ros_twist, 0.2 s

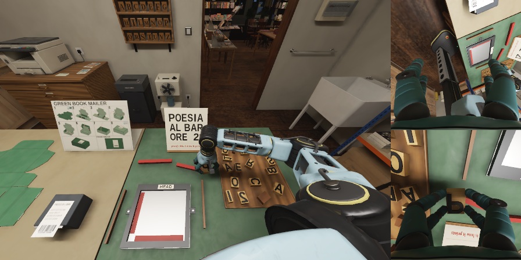R 396 -215 86, 0 -1 -100, 26 96 -1, 31, tips 19 -24 131, 19 24 130, -19 23 131, -19 -24 131. L 245 433 349, 0 -39 -92, 72 -64 27, 112, tips 19 66 131, 19 -66 131, -19 -66 131, -19 66 131. Base. Camera 126 -34 654, 65 -30 -70, -42 -91 0

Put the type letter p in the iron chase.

right_twist: {linear: {x: -0.075, y: 0.286, z: 0.000}, angular: {x: 0.00, y: 0.00, z: -0.23}}
right_gripper: {position: 0.016}
right_thumb: {thumb_x: 0.000, thumb_y: 0.000, thumb_z: 0.000}
right_index: {index_x: 0.000, index_y: 0.000, index_z: 0.000}
right_middle: {middle_x: 0.000, middle_y: 0.000, middle_z: 0.000}
right_ring: {ring_x: 0.000, ring_y: 0.000, ring_z: 0.000}
left_twist: {linear: {x: 0.000, y: 0.000, z: 0.000}, angular: {x: 0.00, y: 0.00, z: 0.00}}
left_gripper: {position: 0.112}
left_thumb: {thumb_x: 0.000, thumb_y: 0.000, thumb_z: 0.000}
left_index: {index_x: 0.000, index_y: 0.000, index_z: 0.000}
left_middle: {middle_x: 0.000, middle_y: 0.000, middle_z: 0.000}
left_ring: {ring_x: 0.000, ring_y: 0.000, ring_z: 0.000}
cmd_vel: {linear: {x: 0.000, y: 0.000}, angular: {z: 0.00}}
